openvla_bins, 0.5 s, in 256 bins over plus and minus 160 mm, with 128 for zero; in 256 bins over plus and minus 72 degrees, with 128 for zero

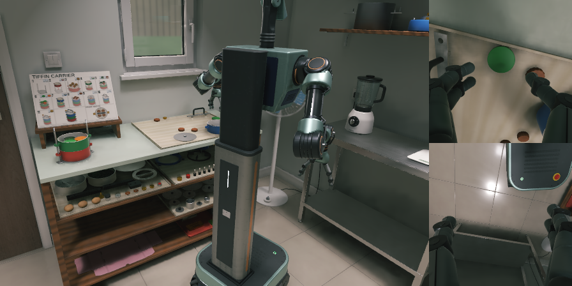R 482 166 1402, -3 93 38, -75 -27 61, 126, tips 0 -75 146, 12 74 147, -12 74 147. L 11 -251 2120, -5 92 40, 69 32 -65, 73, tips 0 46 145, 12 -44 147, -12 -45 147. Base. Camera 1465, 3 -93 -38

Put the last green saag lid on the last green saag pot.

128 128 128 128 128 128 255 128 128 128 128 128 128 128 128 128 128 170 146 128 128 128 149 128 128 128 128 128 128 128 128 128 128 128 128
